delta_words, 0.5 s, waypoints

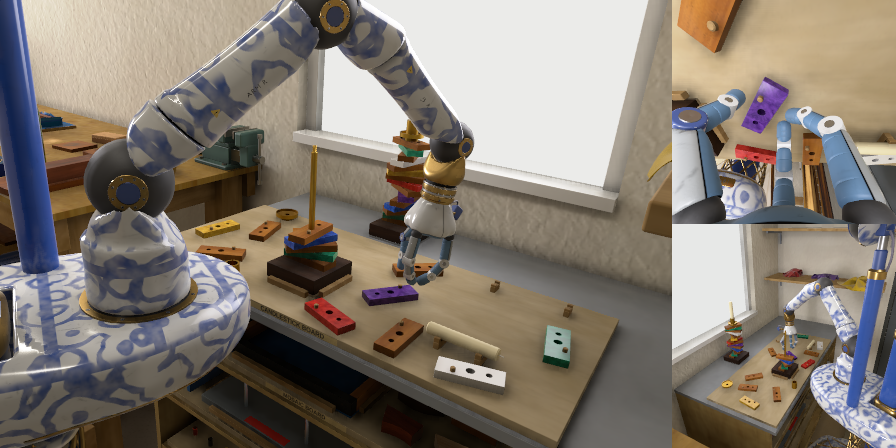R 170 430 882, -14 99 -5, 33 0 -94, 36, tips 0 -56 147, 9 5 147, -9 5 147. Base. Camera 499, 2 36 93, 100 -5 0

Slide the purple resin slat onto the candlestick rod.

R right 1 down 36 near 2 tipaway 0 close 1t500500500i500500500m500500500 B500500500
